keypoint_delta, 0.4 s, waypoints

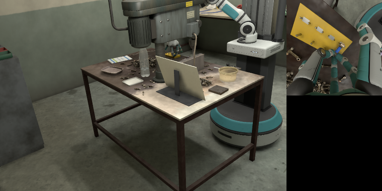R 209 697 2296, 5 100 5, 30 3 -95, 6, tips 0 -11 147, 89 -29 145, 7 10 146, -6 9 146, -89 -29 145. Base. Camera 728, -4 42 91, 100 9 0

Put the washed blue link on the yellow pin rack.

R501504500499499503501500495t500498500i500500500m501501500r499501500l500500500 B500500500
